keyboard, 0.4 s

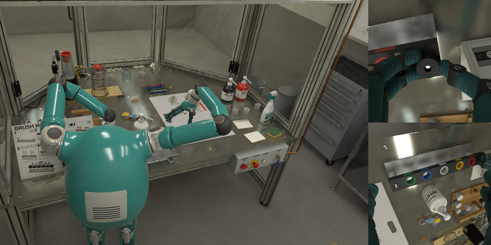R 76 991 1392, -41 91 -2, -85 -39 -34, 126, tips 0 -75 146, 12 74 147, -12 74 147. L -302 1210 1357, 0 100 0, -98 0 -19, 19, tips 0 19 144, 12 -18 146, -12 -17 146. Base. Camera 1334, 6 58 81, 99 -11 0

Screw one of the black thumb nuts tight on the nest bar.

L> q7 z5 thumb 0 2 0 index 0 -2 0 middle 0 -2 0
